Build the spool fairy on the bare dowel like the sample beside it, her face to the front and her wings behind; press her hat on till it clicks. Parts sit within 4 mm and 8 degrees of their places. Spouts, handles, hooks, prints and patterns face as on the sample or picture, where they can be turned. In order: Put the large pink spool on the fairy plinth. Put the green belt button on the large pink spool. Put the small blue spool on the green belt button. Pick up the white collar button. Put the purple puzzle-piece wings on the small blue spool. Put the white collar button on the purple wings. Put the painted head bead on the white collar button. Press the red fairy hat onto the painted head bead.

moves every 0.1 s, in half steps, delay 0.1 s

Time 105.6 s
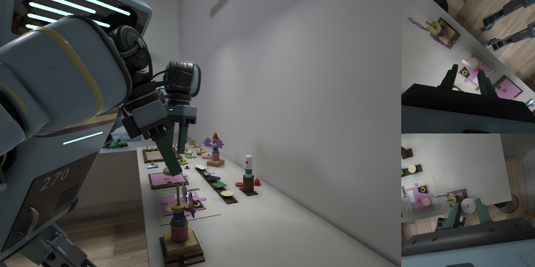C509 R488536355536593510530498405035e445515282 L479541410489599488425500567046e475495492

R512540576501498499500 L488522601501464501500
R509532559 L488522601501464501500e453516600
R506522540 L487522599501464501500e445516597
R503512520 L488522601500464500500e436524597
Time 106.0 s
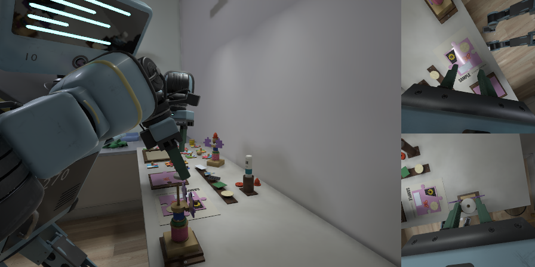C509 R490543369537592511531499405035e453517291 L476546432492599485410499543046e464499515

R500504508 L488522601501466499500e432530590
L490522602503464500500e425534586
L494522600501464501500e422538574
R500500497 L497522600501464501500e416540569
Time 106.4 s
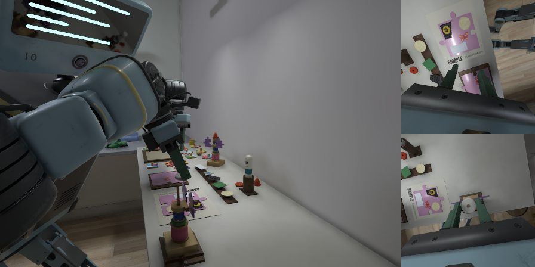C509 R489544370537592511531499405035e453517291 L473551455497599484401500517046e447507534

L498522599501466501500
L503522600500464500500
L508522600500464500500
L510520599503466500500
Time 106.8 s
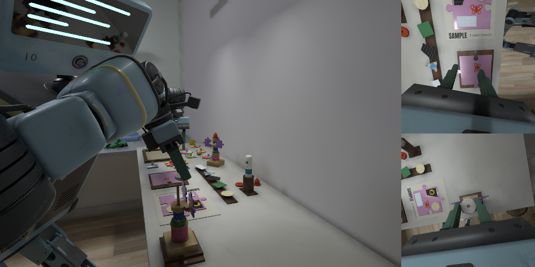C509 R489544370537592511531499405035e453517291 L473556477501599483401499490046e427517546

L512520599503464500500
L518520599501464501500
L521520599501464501500
L522520600503464500500
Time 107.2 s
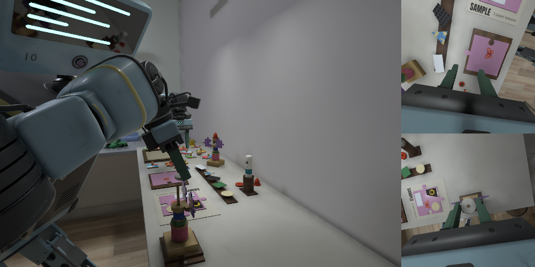C509 R489544370537592511531499405035e453517291 L477561498504599485407498463046e413524549

L525520600501464499500
Re499500501 L527520602501464499500e472516503
L528520600501464501500e483514500
L528520600501464501500
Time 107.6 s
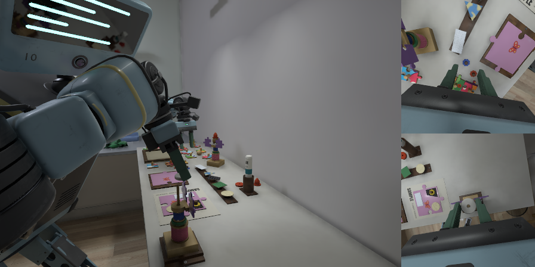C509 R489544370537592511531499405035e453517291 L482565521508599487421498439046e406527550

L527520599503464500500
L527520599501464499500
L528518600501464499500
L528518600501468499500
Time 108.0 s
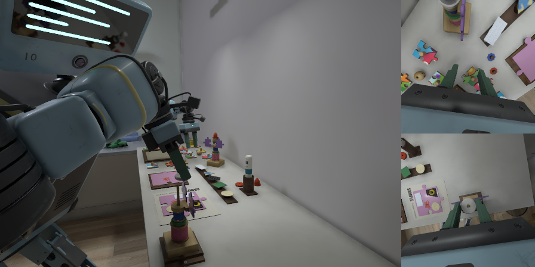C509 R489544370537592511531499405035e453517291 L487570544511599490441498419046e406526550

L528520600501472499500
L528522603501474501500
L528526600501472501500
L525528589501468499500
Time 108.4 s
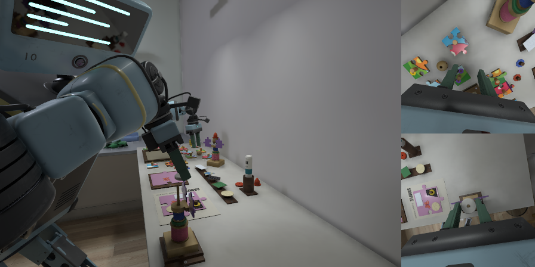C509 R489544370537592511531499405035e453517291 L493575566512599493460498408046e413524549

L521528573501466499500
R500500500 L515522551501470499506
L509516525503476500500
L506510508501484501500
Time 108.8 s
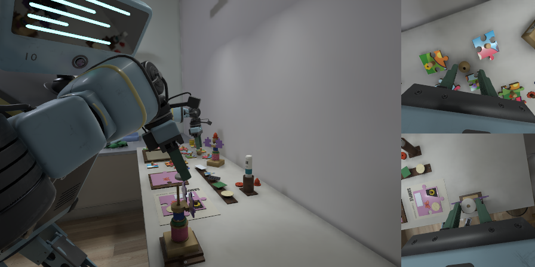C509 R490544370537592511531499405035e453517291 L495580578513599497482499402052e418524548

L503504500500494500500
hold
L500500500
hold
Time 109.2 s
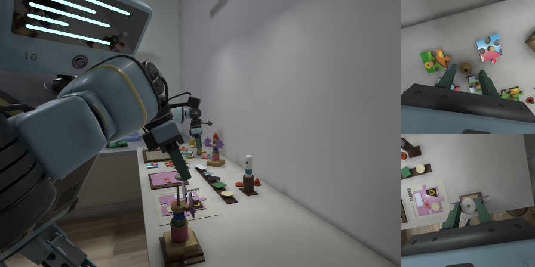C509 R489544370537592511531499405035e453517291 L495581579513599497485499401052e419524548

hold
R491504497
R484510496
R484514496
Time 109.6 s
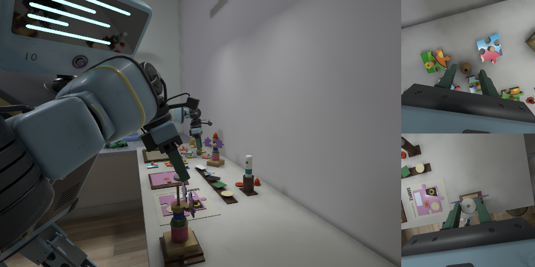C509 R488545369537592511531499405035e453518290 L496581579513599497484499401052e419524548

R490516499 L500500500500500500497
R496518499 L501506501
R500522500 L501514501503500500495
R500532500 L500526503
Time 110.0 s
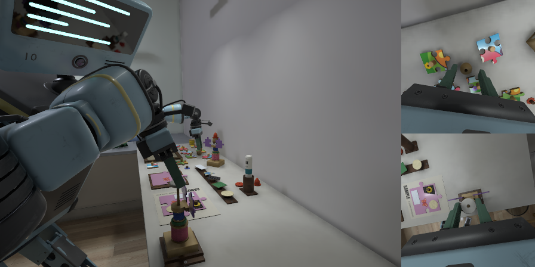C509 R487549369537592511531499405035e452520289 L496582579513599498484500401044e419524548

R500542500 L499532504
R500542500 L500528503
R500534500 L500518500
R500524500 L500510500
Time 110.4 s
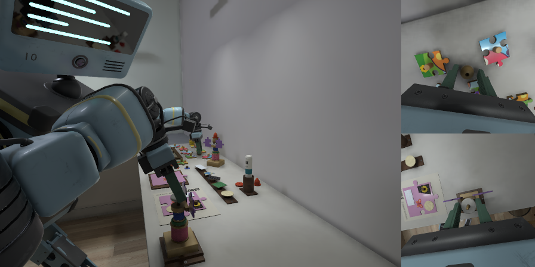C509 R487557369537592511531499405035e451525289 L495588579513599498485500401044e419524548

R500516500 L500504500500500500484
R500508500 L501500499
hold
L503498500
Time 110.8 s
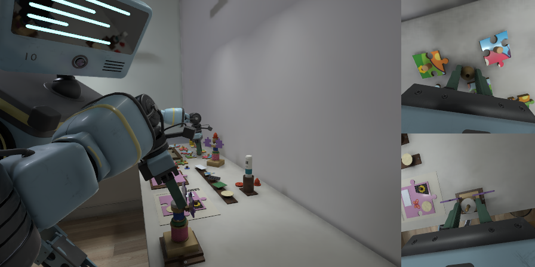C509 R487559369537592511531499405035e451526288 L496588579513599498485500401031e419524548

hold
L500500500501500499495
hold
L500500500500500500500
